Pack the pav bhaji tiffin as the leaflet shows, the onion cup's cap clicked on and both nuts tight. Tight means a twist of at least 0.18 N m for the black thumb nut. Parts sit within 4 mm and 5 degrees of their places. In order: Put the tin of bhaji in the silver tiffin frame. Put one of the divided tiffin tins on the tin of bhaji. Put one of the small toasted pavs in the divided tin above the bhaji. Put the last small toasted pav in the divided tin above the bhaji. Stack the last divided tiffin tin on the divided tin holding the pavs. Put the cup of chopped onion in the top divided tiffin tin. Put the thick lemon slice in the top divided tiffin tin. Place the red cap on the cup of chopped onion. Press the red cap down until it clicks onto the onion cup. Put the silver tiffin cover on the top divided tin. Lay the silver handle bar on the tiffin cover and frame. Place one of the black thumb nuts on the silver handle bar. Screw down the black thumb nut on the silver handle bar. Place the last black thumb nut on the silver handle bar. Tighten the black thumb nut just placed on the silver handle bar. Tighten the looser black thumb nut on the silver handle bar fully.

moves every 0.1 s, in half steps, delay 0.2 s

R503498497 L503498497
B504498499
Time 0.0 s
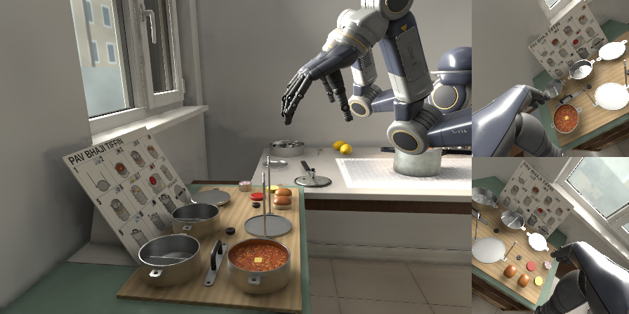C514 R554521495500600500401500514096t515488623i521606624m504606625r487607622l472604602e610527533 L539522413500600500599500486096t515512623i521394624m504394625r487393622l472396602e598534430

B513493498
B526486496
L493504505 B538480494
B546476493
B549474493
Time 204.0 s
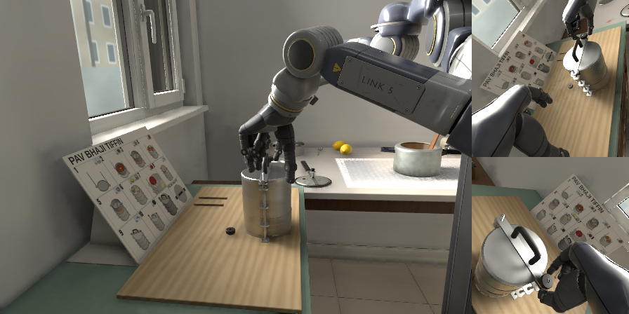C514 R519559475497600500403497475018t515523625i516568625m507544573r490541565l478540558e570487555 L513545397500600500558500418084t515503624i523404625m507403626r490460566l479461560e577524325

Rt485509500i514492500
Rt492509500i507492500
Rt503511499i499490498
Rt509513499i493488497
Rt510511498i493488496
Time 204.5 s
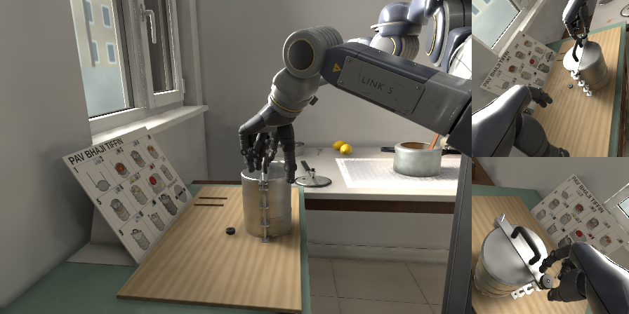C514 R519559475497600500403497475003t499533625i531558625m507544573r490541565l478540558e570487555 L513545397500600500558500418084t515503624i523404625m507403626r490460566l479461560e577524325

Rt511506500i495492498
Ri495492497
Rt511506499
Ri494492496
Rt511508498i494492496
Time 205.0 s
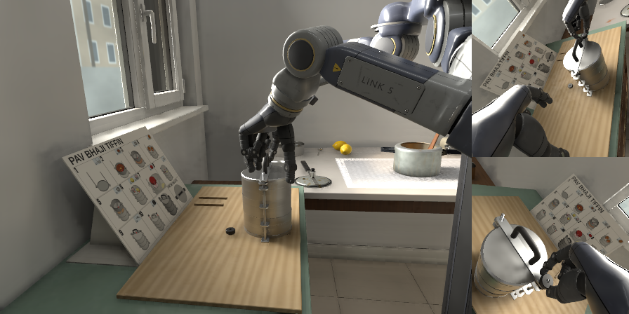C514 R519559475497600500403497475003t503533625i528558625m507544573r490541565l478540558e570487555 L513545397500600500558500418084t515503624i523404625m507403626r490460566l479461560e577524325

Rt511509498i494492496
Rt511510497
Ri496491496
Rt509511497
Rt501497500i500503500
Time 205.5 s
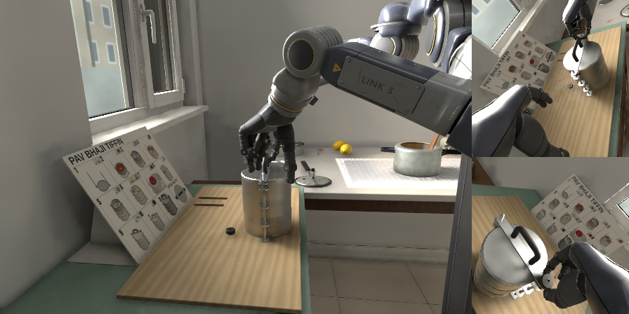C514 R519559475497600500403497475009t508529625i521562625m507544573r490541565l478540558e570487555 L513545397500600500558500418084t515503624i523404625m507403626r490460566l479461560e577524325

Rt499495500i502505500
Rt497496500i503505500
Rt494499500i505501500
Rt492504500i508497500
Rt491507500i509494500
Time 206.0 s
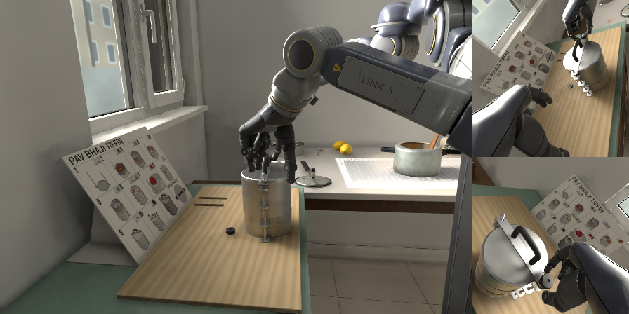C514 R519559475497600500403497475016t506525625i524567625m507544573r490541565l478540558e570487555 L513545397500600500558500418084t515503624i523404625m507403626r490460566l479461560e577524325

Rt494507500i505494500
Rt501508500i500492499
Rt508511499i494489498
Rt511512499i493488497
Rt511506500i494492498
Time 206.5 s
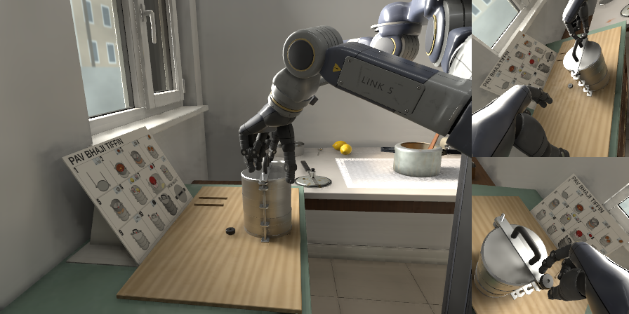C514 R519559475497600500403497475002t499534625i531558625m507544573r490541565l478540558e570487555 L513545397500600500558500418084t515503624i523404625m507403626r490460566l479461560e577524325

Ri495492497
hold
hold
hold
hold
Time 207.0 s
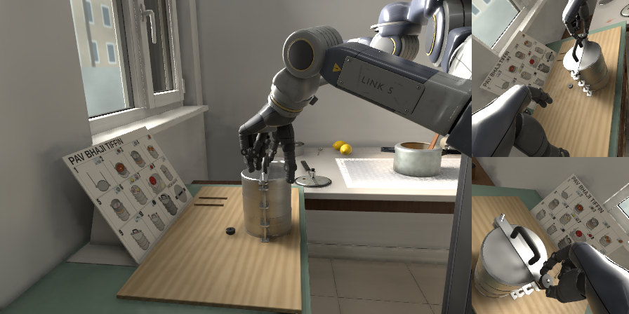C514 R519559475497600500403497475003t503533625i528558625m507544573r490541565l478540558e570487555 L513545397500600500558500418084t515503624i523404625m507403626r490460566l479461560e577524325

Rt509508499
Ri495492497
hold
Rt505510498i496491496
Rt500504499i500497498
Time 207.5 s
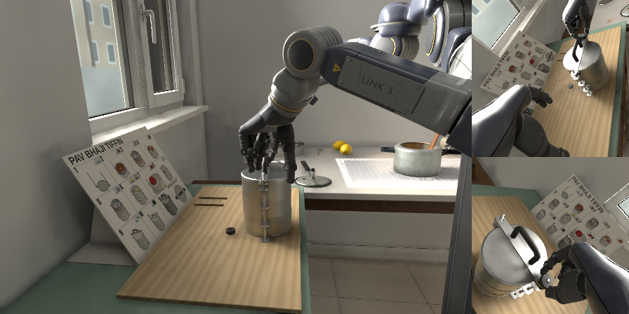C514 R519559475497600500403497475005t504532625i527559626m507544573r490541565l478540558e570487555 L513545397500600500558500418084t515503624i523404625m507403626r490460566l479461560e577524325

Rt495498499i504502499
Rt496496500i503504500
Rt500494500i499506501
Rt508493500i493507501
Rt512494500i488506500
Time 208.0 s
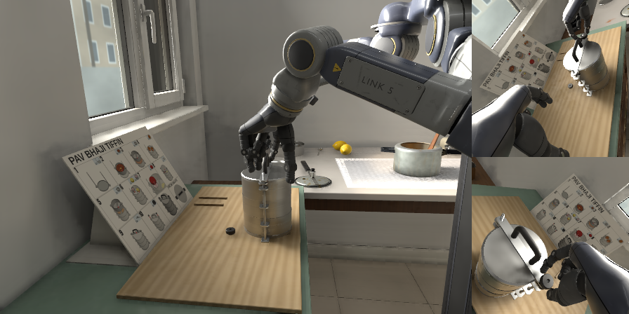C514 R519559475497600500403497475010t500529625i529563625m507544573r490541565l478540558e570487555 L513545397500600500558500418084t515503624i523404625m507403626r490460566l479461560e577524325

Rt501500500i499500500
Rt500501500i499500500
Rt506500500i495502500m499499501r500499501l500500501
hold
hold
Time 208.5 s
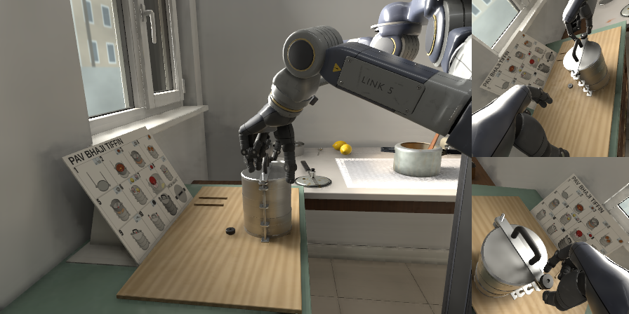C514 R519559475497600500403497475015t509525625i521568626m507544574r490541565l478540559e570487555 L513545397500600500558500418084t515503624i523404625m507403626r490460566l479461560e577524325

Rt502508500i498496500
Rt501507500i499495500
Rt500502500i499494500
Rt500501499i500494500
Rt500505499i500498500
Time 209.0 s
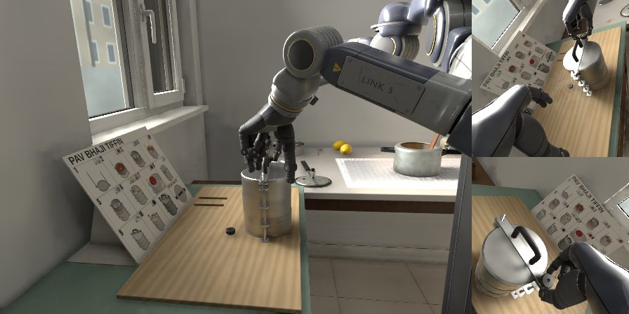C514 R519559475497600500403497475012t515527626i515566626m506543574r490540566l478540559e570487555 L513545397500600500558500418084t515503624i523404625m507403626r490460566l479461560e577524325

Rt501511497i501495498m500500499r500500499
Rt501516496i501491497m500500497r500500497l501500498
Rt502517495i502489496
Rt502516496m500500497r500500497l501500497
Rm500500497r500500497
Rt502515496i501489497m500500497r500500497l501500498
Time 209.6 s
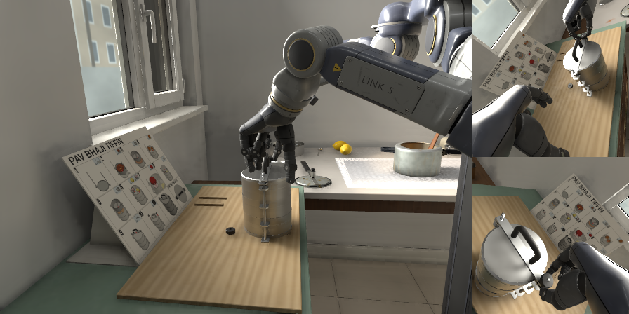C514 R519559475497600500403497475010t514528625i516564625m506543571r490540563l479540557e570487555 L513545397500600500558500418084t515503624i523404625m507403626r490460566l479461560e577524325

Rm500500497r500500497l500500498
hold
Rm500500497r500501497l500500498
hold
Rm500500497l500501498
hold
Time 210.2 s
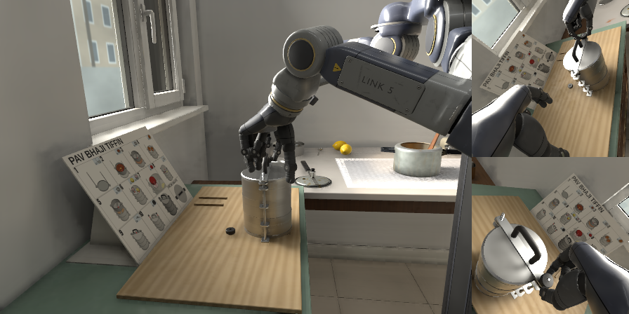C514 R519559475497600500403498475010t514528625i515564625m506544566r491540558l479540553e570487555 L513545397500600500558500418084t515503624i523404625m507403626r490460566l479461560e577524325

Rm500501498r499501499l500501498
hold
hold
Rm500501499r500502499l500501499
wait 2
Rt501510497i502490497m500500501r500499501l500500501
Rt500499500i500501500m500499502r500499502l500499502
Rt499495500i500505500m500499503r500499503
Rt495497500i504504500m500500503l501499502
Rt490501500i510500500r500500502
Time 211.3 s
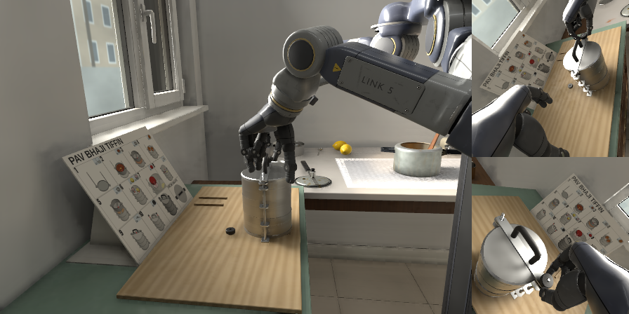C514 R519559475497600500403497475014t514526625i515565625m506544565r490542558l478541552e570487555 L513545397500600500558500418084t515503624i523404625m507403626r490460566l479461560e577524325

Rt486506500i514495500m500500502l501500502
Rt488508500i512493500m500500502r500500502
Rt495509500i504492500
Rt504511499i497490498
Rt510513499i493487497m500500501
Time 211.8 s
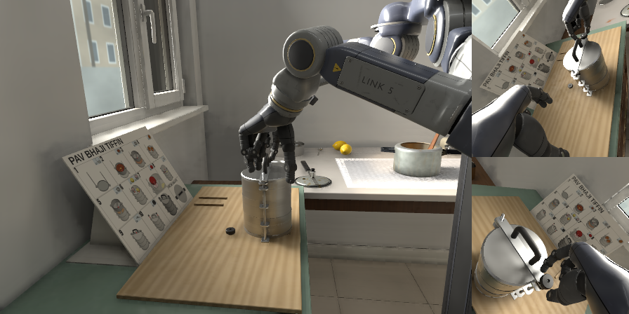C514 R519559475497600500403497475006t498531625i531561626m506545568r490542561l479541555e570487555 L513545397500600500558500418084t515503624i523404625m507403626r490460566l479461560e577524325

Rt512507500i494491497r500499501l500500501
hold
Rt511507499
Rt511508498i495492496m500500501
Rt512508498i494492496
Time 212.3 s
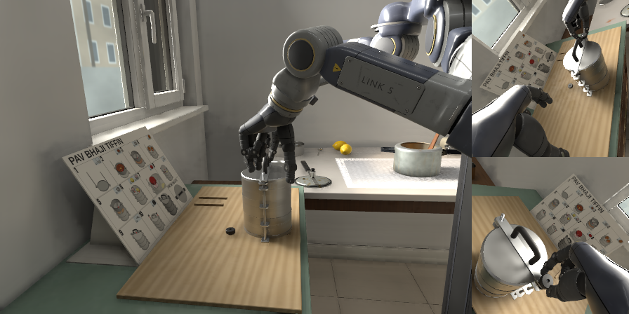C514 R519559475497600500403497475003t503533625i527558626m506545569r490541562l478541556e570487555 L513545397500600500558500418084t515503624i523404625m507403626r490460566l479461560e577524325

Rt512509497i493491496
Rt512510497i494490496
Rt512512497i495490496
hold
Rt504500500i497501500
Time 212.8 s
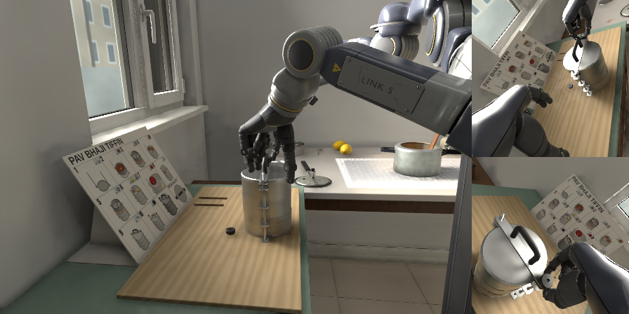C514 R518559475497600500403497475010t510529625i518562625m506545570r490541562l478541556e570487555 L513545397500600500558500418084t515503624i523404625m507403626r490460566l479461560e577524325

Rt503497499i499504500
Rt502495499i500505500
Rt499497500i502504500
Rt492500500i507501500r500500501
Rt487505500i512496500
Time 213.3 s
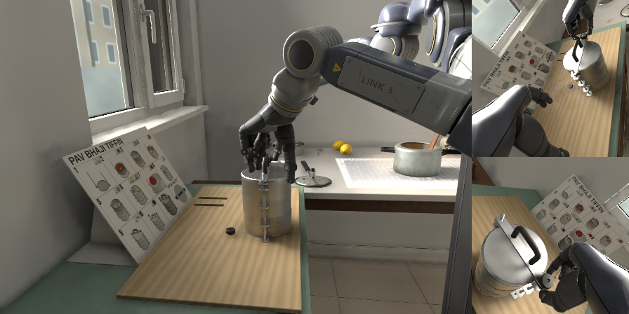C514 R519559475497600500403497475017t514524625i516568625m506545570r490541562l478541556e570487555 L513545397500600500558500418084t515503624i523404625m507403626r490460566l479461560e577524325

Rt486508500i513493500
Rt492508500i508492500
Rt501510500i500491499
Rt509512499i495488497
Rt511512499i493488496
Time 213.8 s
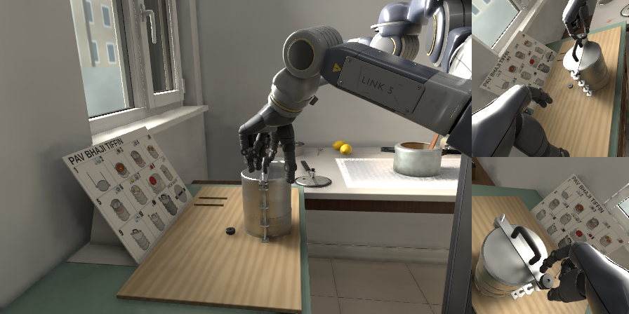C514 R519559475497600500403497475004t499533625i530559625m506545570r490541563l478541556e570487555 L513545397500600500558500418084t515503624i523404625m507403626r490460566l479461560e577524325

Rt511507499i494492497
Rt511506499
Ri495492497
Rt511508498i494492496
Rt512509498
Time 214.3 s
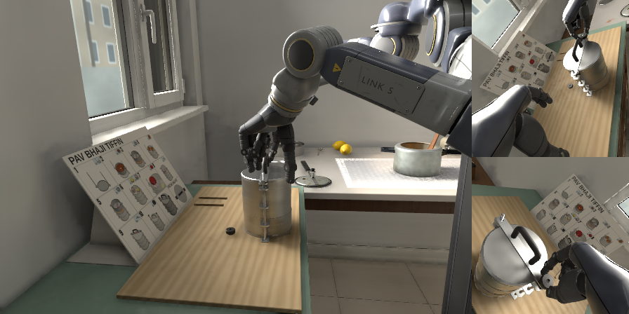C514 R519559475497600500403497475004t503533625i526559626m506545570r490541563l478541556e570487555 L513545397500600500558500418084t515503624i523404625m507403626r490460566l479461560e577524325

Rt512510497i494491496
Rt511512496i495490496
Rt511513496i496489496
hold
Rt503499500i498502500
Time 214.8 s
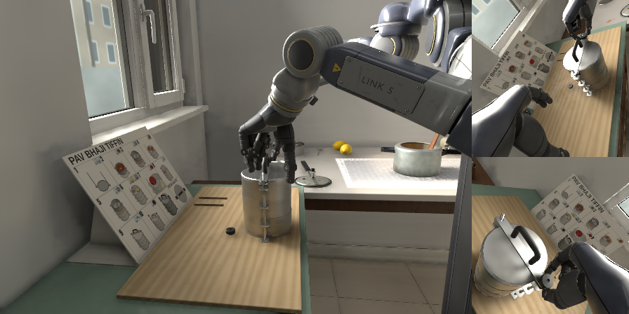C514 R519559475497600500403497475010t511528625i517563625m506545570r490541563l478541556e570487555 L513545397500600500558500418084t515503624i523404625m507403626r490460566l479461560e577524325

Rt501496500i499506500
Rt500496500i501505500
Rt495498500i505503500
Rt489502500i511498500
Rt486507500i514494500
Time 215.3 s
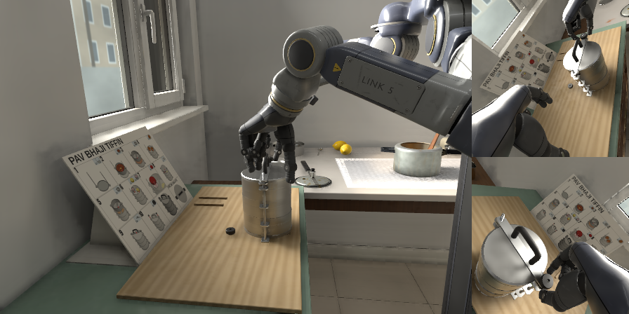C514 R519559475497600500403497475017t512524625i517568625m506545570r490541563l478541556e570487555 L513545397500600500558500418084t515503624i523404625m507403626r490460566l479461560e577524325

Rt489509500i510492500
Rt497509499i503492499
Rt506511499i496489498
Rt510512499i493488497
Rt511507500i494491498
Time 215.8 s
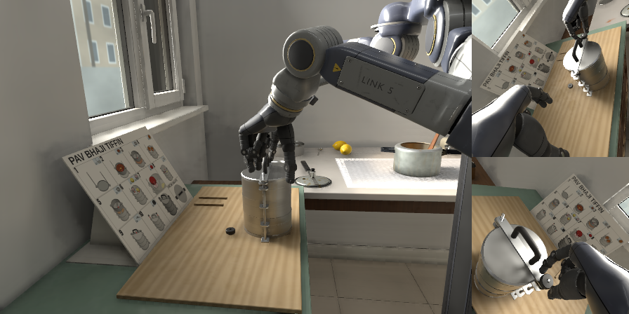C514 R519559475497600500403497475001t500535625i529558625m506545570r490541563l478541556e570487555 L513545397500600500558500418084t515503624i523404625m507403626r490460566l479461560e577524325

Ri495492497
Rt511507499i495492496
Rt511508498i494492496
Rt512508498
Rt512510497i494491496
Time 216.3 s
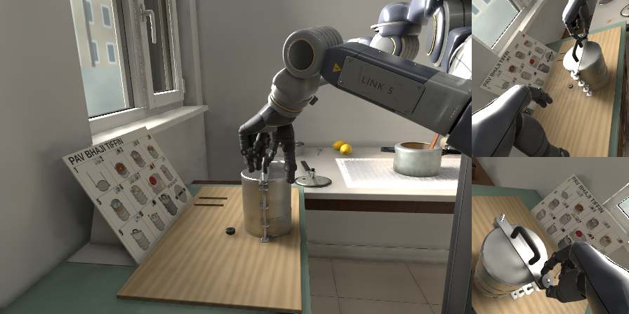C514 R519559475497600500403497475004t503533625i526559625m506545570r490541563l478541556e570487555 L513545397500600500558500418084t515503624i523404625m507403626r490460566l479461560e577524325

Rt512511497i495490496
Rt511512496i495490496
Rt510513496
Rt504500500i497501500
Rt502497500i499504500
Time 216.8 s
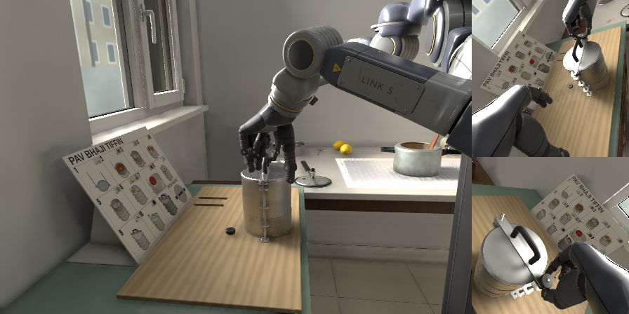C514 R519559475497600500403497475010t511528625i517563625m506545570r490541563l478541556e570487555 L513545397500600500558500418084t515503624i523404625m507403626r490460566l479461560e577524325

Rt501496500i500505500
Rt498497500i504504500
Rt491501500i509500500
R502500501t486505500i513496500
Rt486508500i512493500
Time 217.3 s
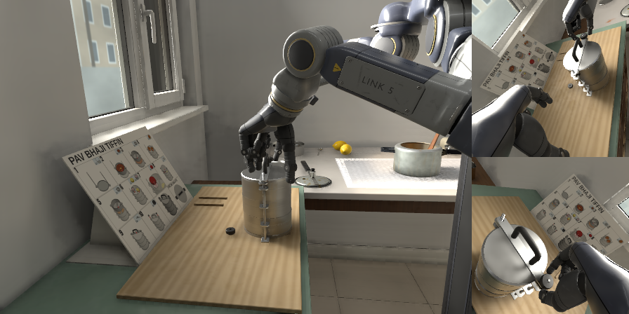C514 R519559475497600500403497475017t510524625i520568625m506545570r490541563l478541556e570487555 L513545397500600500558500418084t515503624i523404625m507403626r490460566l479461560e577524325

Rt494509499i506492499
Rt503511499i499490498
Rt510512499i494488497
Rt510511499i493489497
Rt511506500i494492498
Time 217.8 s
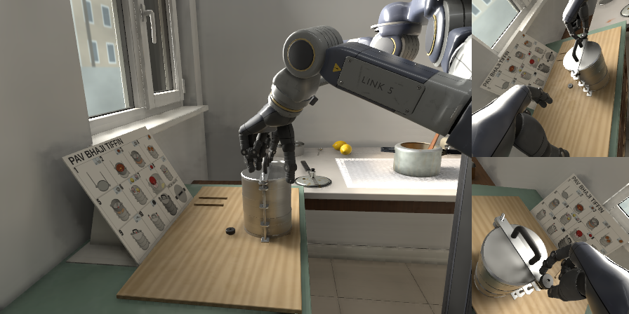C514 R519559475497600500403497475001t500535625i529557625m506545570r490541563l478541556e570487555 L513545397500600500558500418084t515503624i523404625m507403626r490460566l479461560e577524325

hold
Rt512507499i495492497
Rt511508498i494491496
Rt512509497i494491496
Rt512510497i494491496
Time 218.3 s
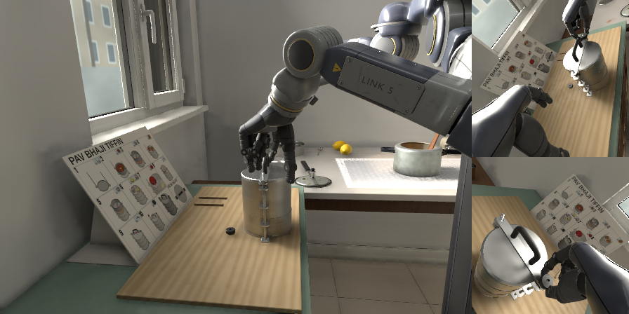C514 R519559475497600500403497475006t504532625i525560626m506545570r490541563l478541556e570487555 L513545397500600500558500418084t515503624i523404625m507403626r490460566l479461560e577524325

Rt512512497i495490496
Ri496489496
Rt509514496
Rt503498499i499503500
Rt501496499i500506500
